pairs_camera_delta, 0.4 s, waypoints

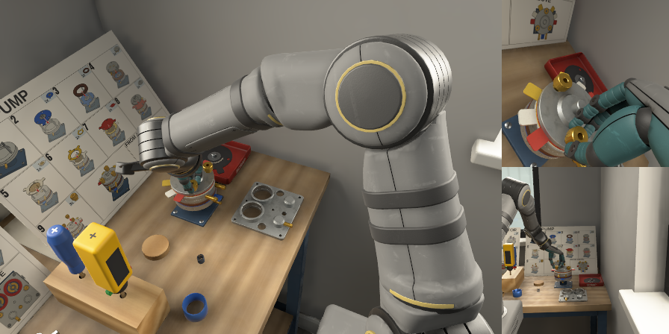R -112 32 739, 3 72 69, 16 -68 71, 11, tips 12 27 104, 20 49 106, 5 50 105. Base. Camera 638, -3 -72 -69

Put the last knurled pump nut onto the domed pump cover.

position x=+0 y=+0 z=+1 rotation rx=+2.0 ry=+40.1 rz=+38.5 grip=-11 thumb thumb_x=+3 thumb_y=+16 thumb_z=-5 index index_x=-2 index_y=-10 index_z=-4 middle middle_x=+0 middle_y=-7 middle_z=-3 | base forward=+0 left=+0 turn_left=+0.0
